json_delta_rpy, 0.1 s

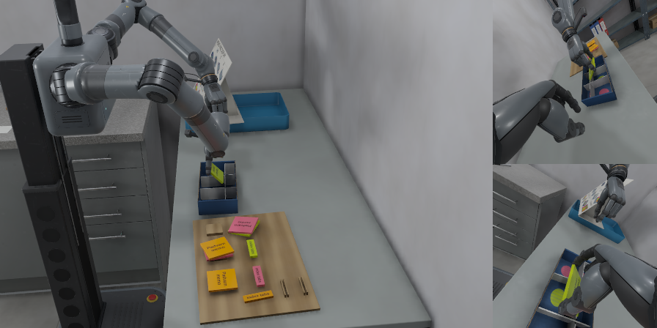R 436 -23 114, -15 1 -99, 14 99 -1, 48, tips 17 2 124, 27 89 125, 6 45 64, -14 43 56. L 464 232 171, 4 -8 -100, -38 92 -9, 10, tips 17 -28 124, 25 -65 125, 6 -44 75, -13 -40 67. Base. Camera 454 -1511 909, 6 88 -47, 100 -9 -3

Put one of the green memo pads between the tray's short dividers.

{"right": {"position": {"x": 0.6, "y": 0.3, "z": -7.9}, "grip": 0.35}}
